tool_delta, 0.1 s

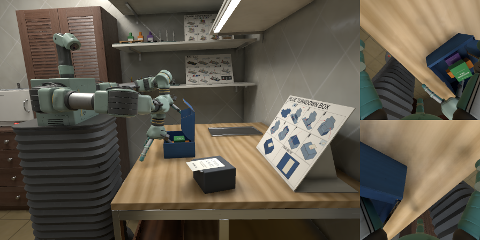R -132 359 948, -14 99 -1, -99 -14 -7, 142, tips 0 -109 127, 94 54 130, -94 55 129. L -90 239 1194, 0 100 0, 99 0 -15, 142, tips 0 109 127, 94 -55 130, -93 -54 130. Base. Camera 1218, -1 20 98, 100 4 0

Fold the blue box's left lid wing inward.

R501503509492501499500t500502501i501501499m499501499 L467497499501500496500t500500500i502500499m498499498 B500500500
